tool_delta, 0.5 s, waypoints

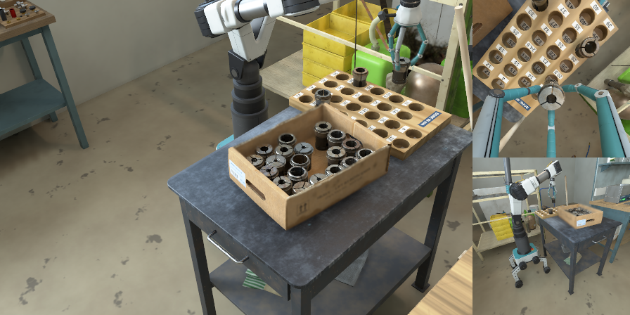R 489 819 1478, 0 100 0, 55 0 83, 51, tips 0 -31 199, 27 16 199, -28 16 199. Base. Camera 1771, -5 62 78, 100 8 0

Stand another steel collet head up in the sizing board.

R501500577499499501485t500519495i475485492m526485492 B500500500
